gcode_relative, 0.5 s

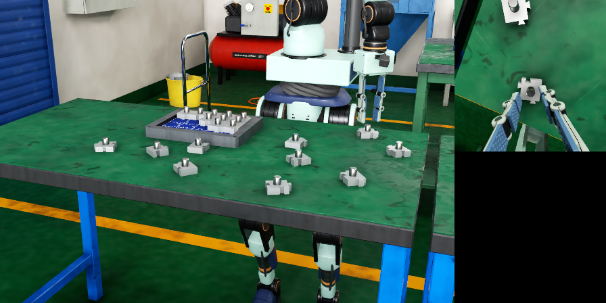R 225 250 66, 1 0 -100, 67 -74 0, 37. Base. Camera 1763 445 480, -87 -36 -33, -38 92 0

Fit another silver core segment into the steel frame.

G91 G1 X1.0 Y-0.9 Z-28.5 A0.1 B0.2 C0.1 S28.1
